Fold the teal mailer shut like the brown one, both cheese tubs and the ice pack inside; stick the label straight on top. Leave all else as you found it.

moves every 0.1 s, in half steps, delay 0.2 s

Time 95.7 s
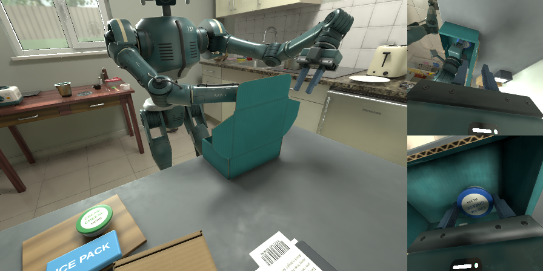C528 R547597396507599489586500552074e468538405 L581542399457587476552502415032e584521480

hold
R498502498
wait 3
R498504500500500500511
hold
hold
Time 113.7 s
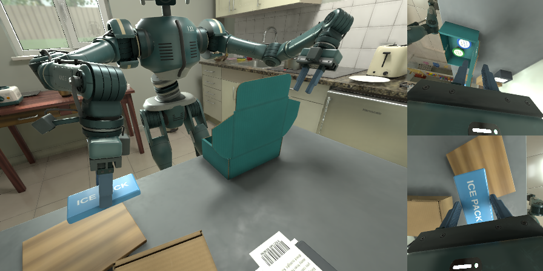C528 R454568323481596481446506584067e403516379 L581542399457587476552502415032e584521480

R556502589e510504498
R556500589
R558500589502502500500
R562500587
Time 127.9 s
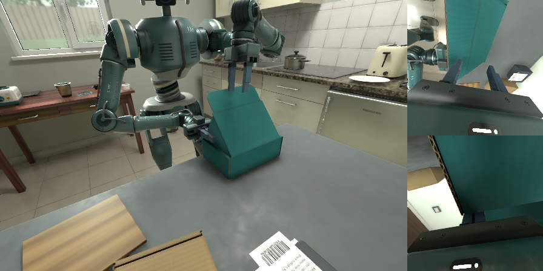C528 R511574381552499414586501552002e410566409 L529539395493598480550486415057e575510464

L487532530
L485542530e512518518
L487548522
L494556514
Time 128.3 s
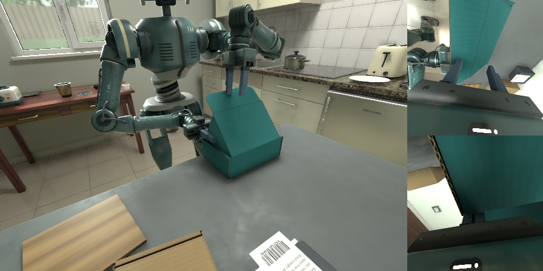C528 R511574381552499415585501552002e410565409 L526544400492598479550486415057e577512466

L500560504
L508558492
L512554482
L517548474496500496500
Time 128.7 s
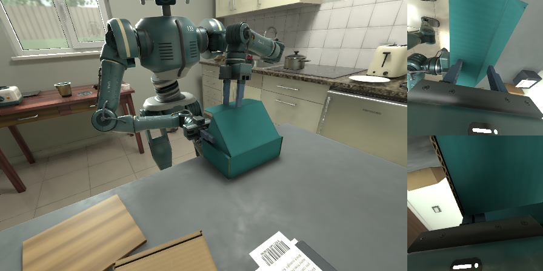C528 R511574381552499414586501552002e410565409 L526555401492598480550487415058e578518468

L519540472492500494489
L514524480484500490500
L510512486478500487490
L508506490476500485490
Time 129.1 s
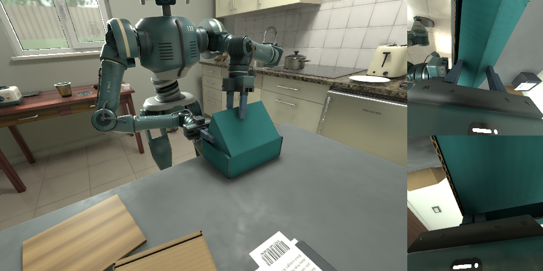C528 R511574381552500414586501552002e410565409 L528562396496596473550479416047e577521469

L506502490478498485490
L504500494488498492500
L502500498496500498497
hold
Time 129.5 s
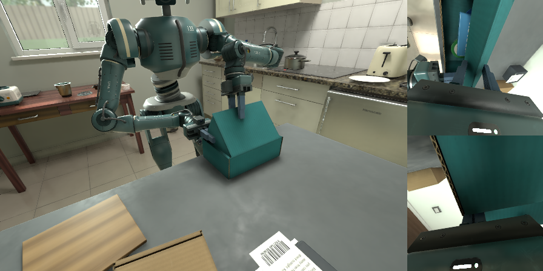C528 R511574381552500414586501552002e410565409 L529562395504591460547463420035e578522471

hold
R500502498500500500512 L500500502
R498502504
R481502530 L500500502
R465500559 L500502504498500498500
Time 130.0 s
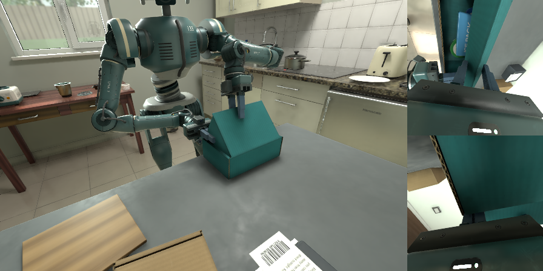C528 R511574381552501414586501552007e410565409 L529562395504591459547462420034e579522471

R456500573 L496514510488500492500
R452498567500500500512e469508521 L492528518476500485500
R437498535496500506500e450490503 L490536520472500483500
R420498498492500512500e426470488 L490540518472500483500
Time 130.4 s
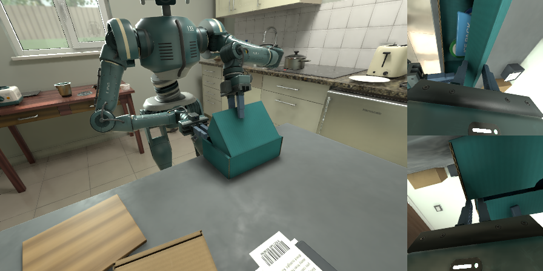C528 R503575394552501415585501552018e403568415 L529563396508588453546455423033e579524474

R414498480487500522500e420456480 L492542514472500483500
R425498472483498528500 L494540512476500485510
R443500455481498530500 L494526512496500498500e498510504
R465502439483498532500 L494512512520500512517
